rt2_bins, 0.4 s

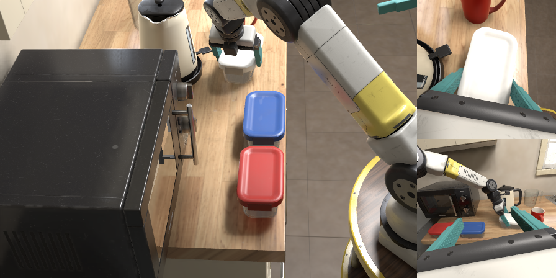R 437 -113 310, 63 75 -23, 78 -62 13, 110. L 740 43 52, 26 -36 -90, -81 -58 0, 97. Camera -299 918 1016, 60 -43 -68, -63 -77 -7

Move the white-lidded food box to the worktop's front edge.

0 128 128 128 128 128 128 0 91 119 161 128 129 140 43
